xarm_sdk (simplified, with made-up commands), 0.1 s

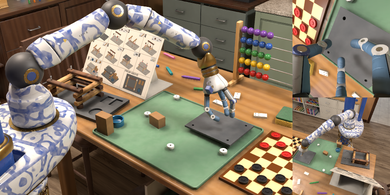R 426 -535 89, -21 -43 -88, 35 81 -47, 44, tips 0 -30 147, 26 15 146, -26 15 146. Base. Camera -786 -801 840, 79 37 -48, 41 -91 -4
arm.set_servo_cartesian([426.2, -534.7, 89.1, -151.8, -0.8, 155.8])
arm.set_gripper_position(262)
arm.move_thumb(0.0, -30.3, 147.1)
arm.move_index(26.0, 14.7, 146.3)
arm.move_middle(-25.6, 14.6, 146.2)
base.move(0.0, 0.0, 0.0)

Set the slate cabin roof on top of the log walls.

arm.set_servo_cartesian([428.2, -552.2, 87.0, -151.1, -0.1, 160.5])
arm.set_gripper_position(261)
arm.move_thumb(0.0, -30.2, 147.1)
arm.move_index(26.0, 14.7, 146.2)
arm.move_middle(-25.3, 14.7, 146.1)
